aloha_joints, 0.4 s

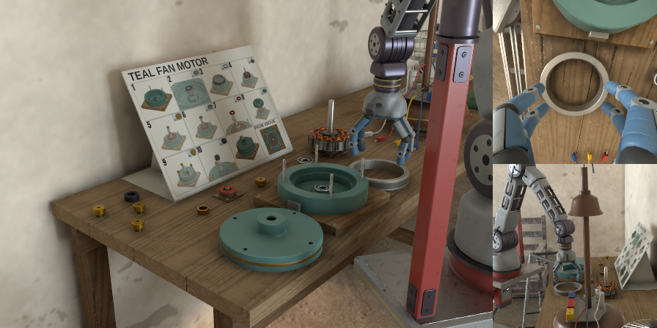R joints 0 20 126 0 34 -42, 742 1 67, 1 0 -100, 75 66 1, 92, tips 18 -53 147, 18 54 147, -18 52 147, -18 -52 147. Torso joints 298. Base. Camera -348 608 530, 90 -23 -38, -26 -97 0
[0.000, 0.343, 2.193, 0.003, 0.600, -0.728, 0.73, 0.018, -0.053, 0.147, 0.018, 0.054, 0.147, -0.018, 0.052, 0.147, -0.018, -0.052, 0.147, 0.298, 0.000, 0.000, 0.000]

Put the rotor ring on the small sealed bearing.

[-0.003, 0.348, 2.195, -0.002, 0.591, -0.717, 1.00, 0.018, -0.072, 0.147, 0.018, 0.072, 0.147, -0.018, 0.071, 0.147, -0.018, -0.070, 0.147, 0.298, 0.000, 0.000, 0.000]
